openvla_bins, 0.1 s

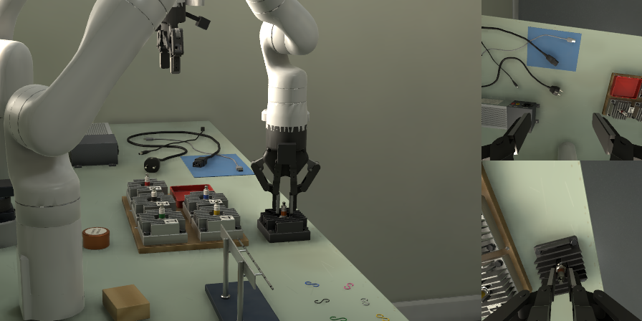R 82 74 1509, -1 97 24, 100 2 -2, 18. L -166 -222 1880, -1 97 25, 35 24 -91, 85. Camera 511, 1 -97 -25

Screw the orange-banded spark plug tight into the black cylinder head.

128 128 128 128 104 122 54 128 128 128 128 128 128 255
